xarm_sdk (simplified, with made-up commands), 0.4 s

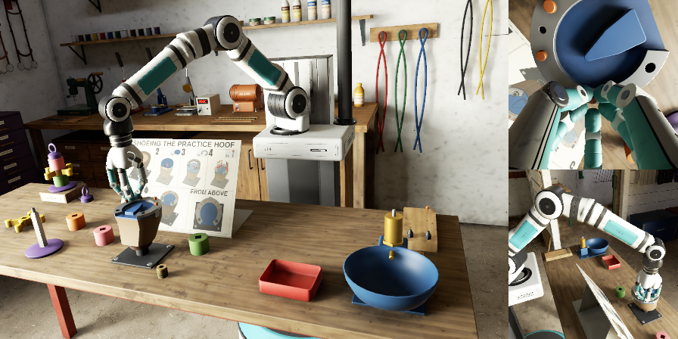R 584 -327 168, 0 0 -100, 6 -100 0, 13, tips 0 -14 147, 13 -4 148, 8 11 148, -9 12 147, -14 -4 147. Base. Camera 1463 436 596, -87 -37 -33, -36 93 -9
arm.set_servo_cartesian([584.3, -327.0, 167.6, -179.8, 0.0, 3.2])
arm.set_gripper_position(68)
arm.move_thumb(0.0, -14.3, 147.4)
arm.move_index(13.4, -3.9, 147.8)
arm.move_middle(7.8, 11.4, 147.8)
arm.move_ring(-9.0, 11.8, 146.5)
arm.move_little(-13.8, -4.4, 147.1)
base.move(0.0, 0.0, 0.0)

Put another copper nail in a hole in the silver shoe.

arm.set_servo_cartesian([584.2, -324.2, 176.5, -179.8, 0.0, 3.2])
arm.set_gripper_position(79)
arm.move_thumb(0.0, -15.6, 147.3)
arm.move_index(15.3, -5.0, 147.8)
arm.move_middle(10.1, 13.5, 147.9)
arm.move_ring(-8.0, 11.8, 146.5)
arm.move_little(-14.6, -5.0, 147.2)
base.move(-0.1, 0.2, 0.0)
